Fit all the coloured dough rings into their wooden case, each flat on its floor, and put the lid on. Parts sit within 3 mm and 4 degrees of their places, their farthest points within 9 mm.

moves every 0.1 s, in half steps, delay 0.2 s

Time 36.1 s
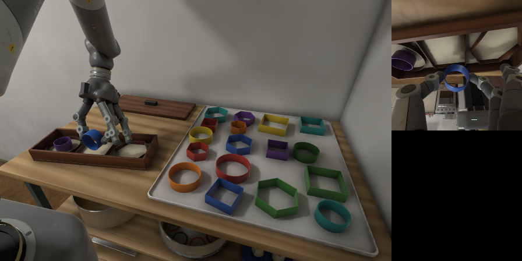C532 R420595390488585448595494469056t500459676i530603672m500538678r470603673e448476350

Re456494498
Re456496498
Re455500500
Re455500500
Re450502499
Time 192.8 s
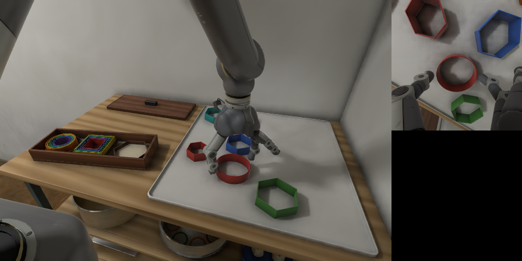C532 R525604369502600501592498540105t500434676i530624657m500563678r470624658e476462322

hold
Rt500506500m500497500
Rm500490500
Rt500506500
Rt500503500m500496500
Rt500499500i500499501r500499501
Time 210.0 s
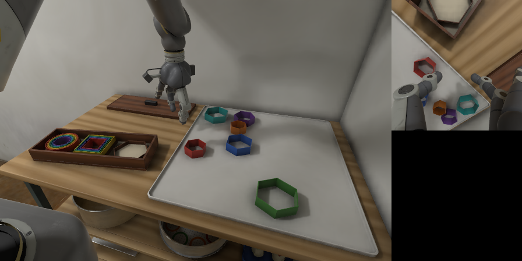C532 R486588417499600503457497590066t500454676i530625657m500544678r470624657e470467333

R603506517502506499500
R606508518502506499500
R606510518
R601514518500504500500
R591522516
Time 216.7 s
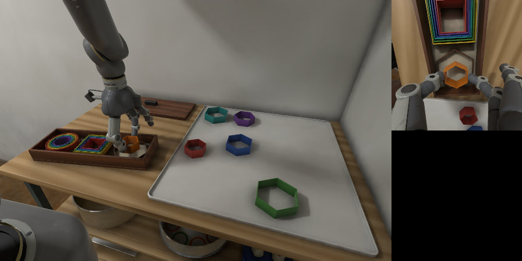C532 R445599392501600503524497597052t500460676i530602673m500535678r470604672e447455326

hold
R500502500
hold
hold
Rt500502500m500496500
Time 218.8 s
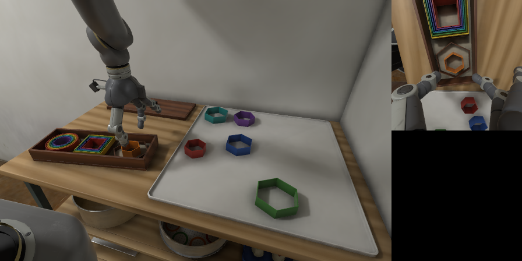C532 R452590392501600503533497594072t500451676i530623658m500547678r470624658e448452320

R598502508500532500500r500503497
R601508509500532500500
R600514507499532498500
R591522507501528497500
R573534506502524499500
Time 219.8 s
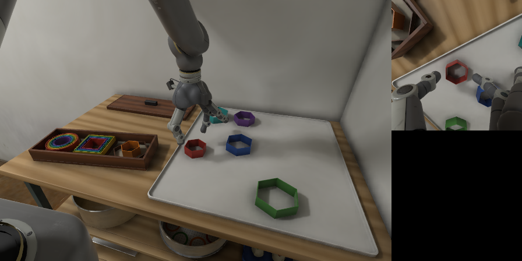C532 R496597396501600501574498567073t500451676i530624657m500547678r470622659e464461329

hold
R500500500
R500502500t500501500m500499500
R500510500
R500520500
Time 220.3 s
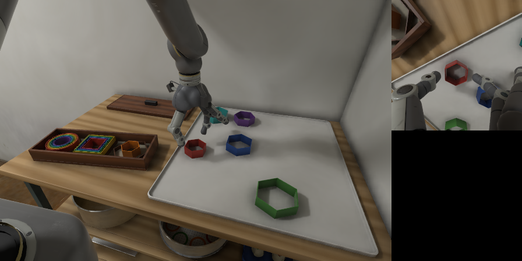C532 R496598396502600502574497567073t500451676i530624657m500547678r470622659e464462329

R500526500
R500526500
R500520500
R500514500
hold
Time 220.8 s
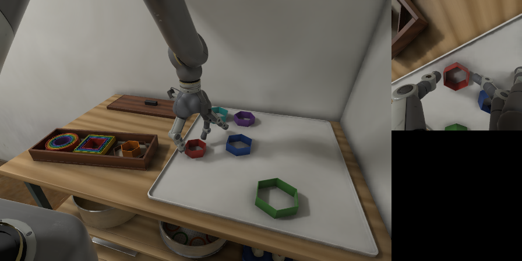C532 R496604396502600502574497567072t500451676i530624657m500546678r470622659e465464332

hold
Rt500504500m500496500r500502498
Rt500506500m500494500
Rt500504500i500498502m500495499r500501499
Rt500503500i500501500m500497500r500503497
Rt500505500m500495500
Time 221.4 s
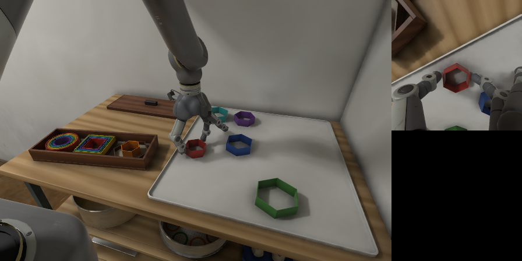C532 R496605396502600502574497567067t500454676i530624657m500544678r470622660e465465333

hold
Rt500501500m500498500
Rt500503500i500498502m500494499r500502499
R499498498t500503499i500494505m500493498r500498502
R499488498t500505499i500492506m500492498r500495504
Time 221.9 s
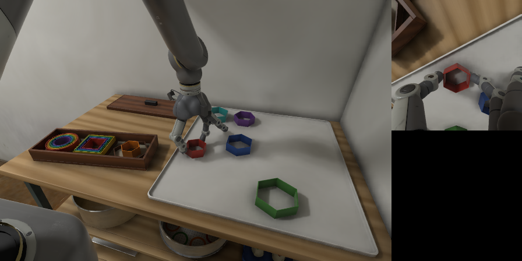C532 R496605396502600502574497567061t500457676i530624658m500541678r470621660e465465333

R500474500i500492506r500493506
R500456500i500492506m500493499r500494505
R493440499500502500500i500492505r500495504
R465436498500510500500i500492505r500497502
R434442498498516501500
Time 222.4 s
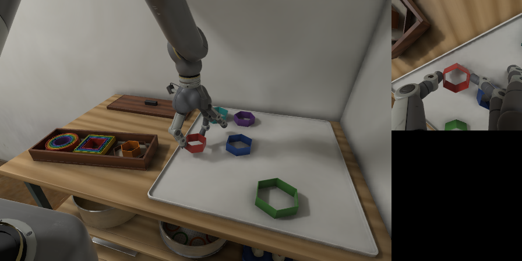C532 R496598396503600502574497567060t500457676i530614666m500540678r470615665e464462330

R411460498498518501500i500494504
R402478497500518500500
R397490497500520500500
R397496497500520500500
R397502497498520501500e467492492
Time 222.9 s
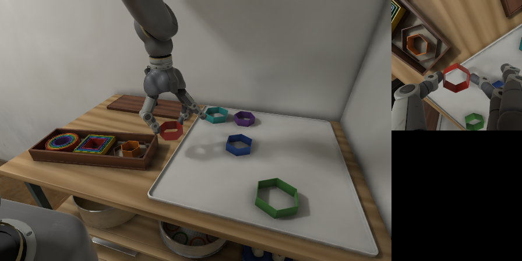C532 R475587395503600502584497554060t500457676i530604672m500540678r470608670e452454322

R399506496499518503500
R411516496501516502500
R424524496500512500500
R454528499498506501500
R482524500
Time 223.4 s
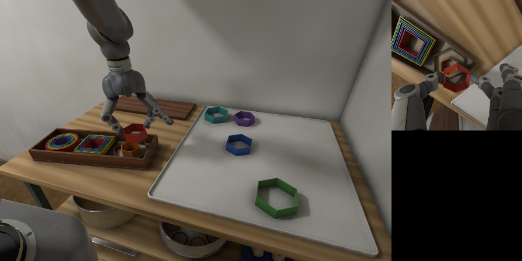C532 R448589394503600501592497539060t500457676i530603673m500540678r470608670e442452321

R498514501501500502500
hold
R499500498
hold
hold
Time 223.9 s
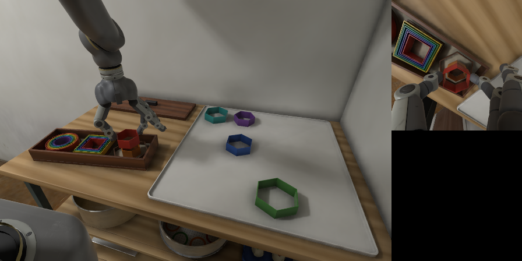C532 R444593394503600501593497537060t500457676i530603673m500540678r470608670e439453324

R501506502
R501512502497500499500
R503514501
R501514502
R500516500
R500520500
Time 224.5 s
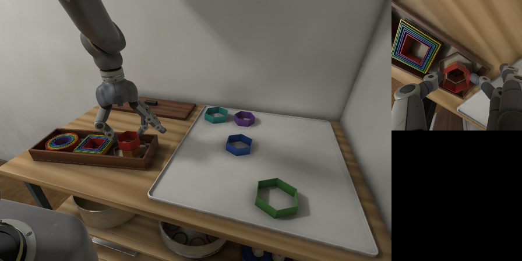C532 R444595394503600500593498537060t500457676i530603673m500540678r470608670e439455326

R500524500
R500526500
R500526500
R500520500
R500510500
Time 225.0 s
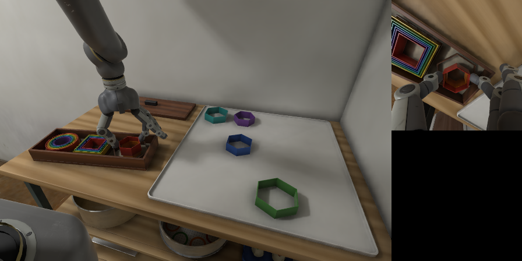C532 R444602394503600499593498537060t500457676i530603673m500540678r470608670e440458331

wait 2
Rt500504500m500495500r500503498
Rt500501500m500498500r500501499
Rt500499500m500501500r500501500
Rt500498500m500502500
Rt500496500m500503500r500501499
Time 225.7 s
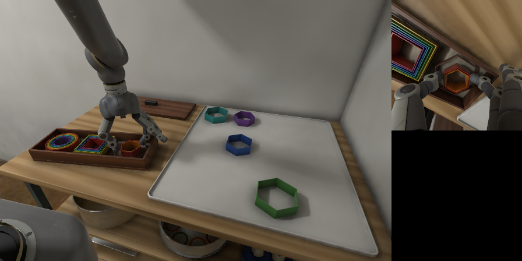C532 R444604394503600500593498537061t500457676i530603673m500541678r470608670e440458331

hold
Ri500501499m500502500r500499501
Ri500503498r500500501
R500498500r500501500
R500488500t500497500i500502499m500501500r500502499
R500474500t500494500i500503498m500504500r500504497
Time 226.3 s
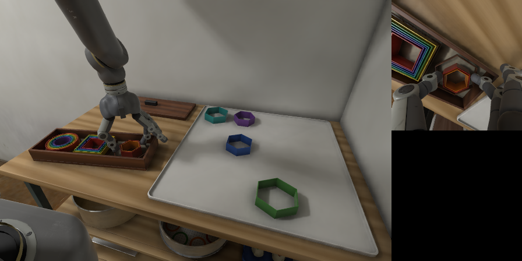C532 R444604394503600500593498537066t500454676i530604672m500544678r470608670e440458331

R508454503t500492500i500511493m500508500r500509493
R522440511t500494500i500514490r500511492
R550448524503502501500i500514490
R578464534505502502500i500510492r500506495
R591478541509502504500i500506495r500507494
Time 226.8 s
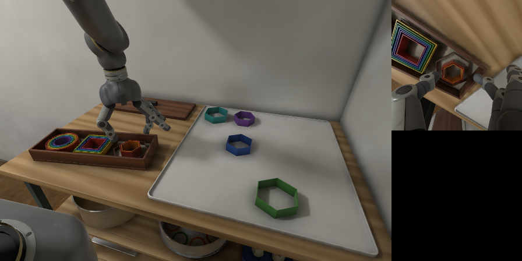C532 R448593396503600501593497537080t500447676i530616664m500550678r470615665e440455326

R593486542509502504500
R595492541511502503500i500502498
R596496543511502503500i500503497r500502498
R596498543511502503500
R594498544511502503500
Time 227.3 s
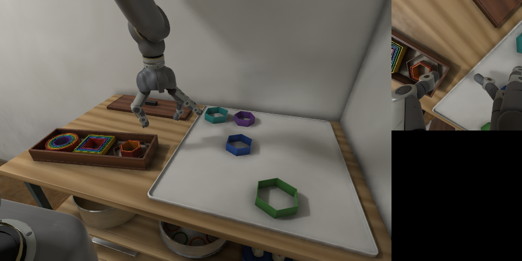C532 R473588407499600509594498535082t500447676i530622659m500551678r470624658e451456327

R593500542511502503500r500503498
R593502542513502503500
R593502542513502503500i500504496r500502498
R593502542513502503500r500501499
R593502542513504503500
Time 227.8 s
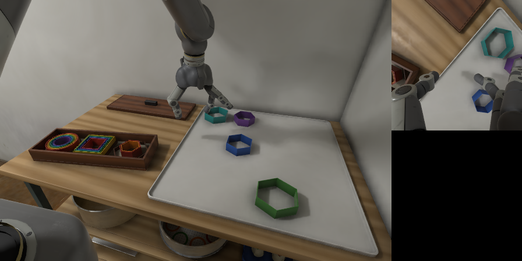C532 R501588420496598519594498534082t500447676i530622659m500551678r470624657e468466333

R595504541511504503500
R593506542511502503500
R594508544513502503500
R594512544513502503500
R591516541513502503500
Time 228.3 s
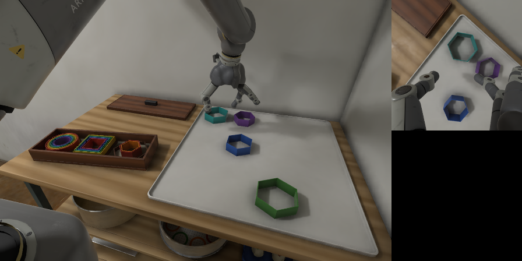C532 R525589431493596527595498532082t500447676i530622659m500551678r470625657e481477337

R582524537510502502500
R567532531
R540532520
R516526510
R504514503
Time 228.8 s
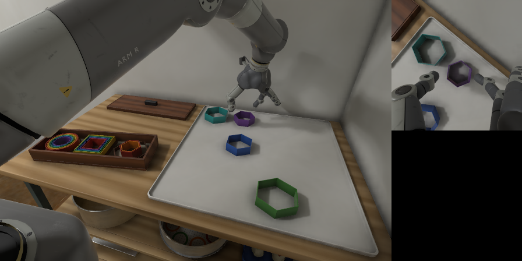C532 R547596441491594534595498530082t500447676i530622659m500552678r470625657e495499342

hold
hold
hold
R497506499t500501500i500502498m500499500
R497516499t500504500i500501499m500494500r500497503
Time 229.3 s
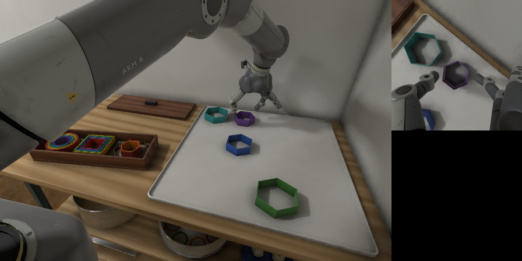C532 R548598442492594534595498530082t500447676i530622659m500552678r470625657e496503343

R500524500t500501500i500503497m500499500r500500501
R500528500i500505496
R500524500r500501499
R500516500i500504497
R500508500i500501499
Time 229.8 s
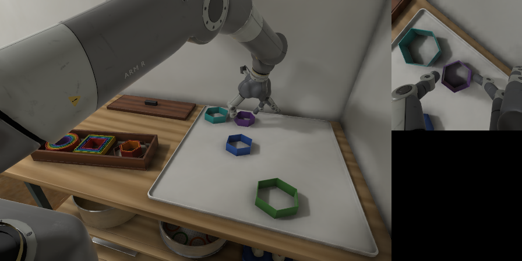C532 R547604442491594534595498530078t500448676i530623659m500550678r470624658e497505344

hold
Ri500499501r500502498
Rt500504500m500496500
Rt500505500m500495500
Rr500502498
Rt500505500m500495500
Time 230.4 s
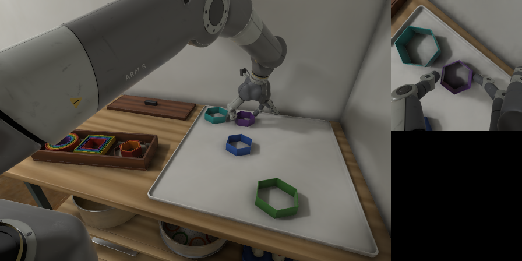C532 R548605442492594534595498530077t500449676i530624658m500549678r470623659e497506344

Rt500505500m500495500
Rt500501500m500498500
Rt500503499i500498502m500494499r500500499
Rt500504499i500494505m500493499r500496503
R500498500t500505499i500492507m500492499r500494505
R500488500i500492507r500496503
R499474498i500493506r500498501
